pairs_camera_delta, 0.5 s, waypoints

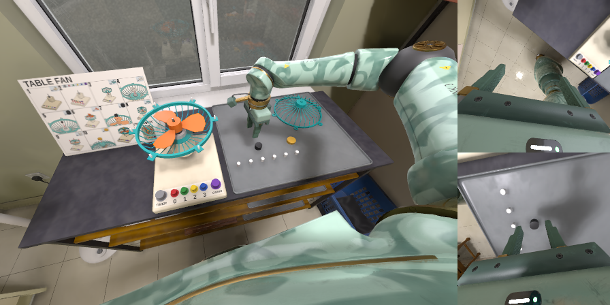R 91 -87 587, -1 58 82, -31 -78 55, 46. L -468 87 147, 1 58 82, 82 -47 33, 110. Base. Head -18 55. Camera 556, 0 -58 -82

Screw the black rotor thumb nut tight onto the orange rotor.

R: position x=+41 y=+37 z=+64 rotation rx=+0.3 ry=-5.3 rz=-8.1 | L: position x=+0 y=+0 z=+0 | base forward=+0 left=+0 turn_left=+0.0
